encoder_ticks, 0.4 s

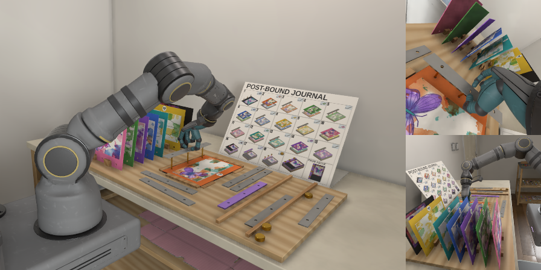R joints 41 49 54 82 -1 63 -85, 515 62 896, -3 0 -100, 5 100 0, 8, tips 14 24 91, 16 55 92, 4 34 54. Torso joints 488. Base. Camera -279 -631 1254, 75 60 -28, 64 -77 5
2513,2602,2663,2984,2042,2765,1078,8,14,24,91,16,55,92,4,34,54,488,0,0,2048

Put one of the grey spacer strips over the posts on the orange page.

2518,2617,2675,2989,2024,2754,1087,0,17,44,80,18,38,81,4,34,54,489,0,0,2048
